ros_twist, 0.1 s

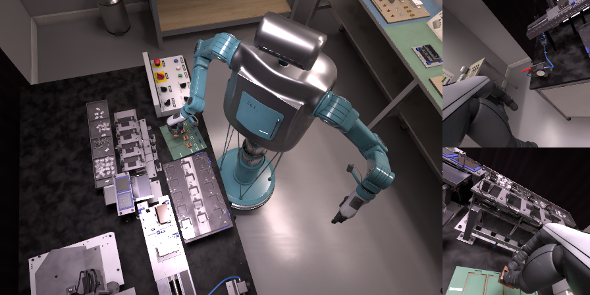R 277 -345 313, 17 12 -98, 58 -81 0, 0, tips 15 37 124, 17 56 126, 7 44 68. L 265 465 555, 0 0 -100, -100 -1 0, 39, tips 15 -10 124, 15 -84 125, 6 -44 74. Base. Camera 783 209 1634, -39 -22 -89, -58 81 6

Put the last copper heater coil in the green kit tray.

right_twist: {linear: {x: -0.170, y: -0.117, z: -0.084}, angular: {x: 0.01, y: 0.00, z: 0.57}}
right_gripper: {position: 0.000}
right_thumb: {thumb_x: 0.000, thumb_y: 0.000, thumb_z: 0.000}
right_index: {index_x: 0.000, index_y: 0.000, index_z: 0.000}
right_middle: {middle_x: 0.000, middle_y: 0.000, middle_z: 0.000}
left_twist: {linear: {x: 0.000, y: 0.000, z: 0.000}, angular: {x: 0.00, y: 0.00, z: 0.00}}
left_gripper: {position: 0.039}
left_thumb: {thumb_x: 0.000, thumb_y: 0.000, thumb_z: 0.000}
left_index: {index_x: 0.000, index_y: 0.000, index_z: 0.000}
left_middle: {middle_x: 0.000, middle_y: 0.000, middle_z: 0.000}
cmd_vel: {linear: {x: 0.000, y: 0.000}, angular: {z: 0.00}}
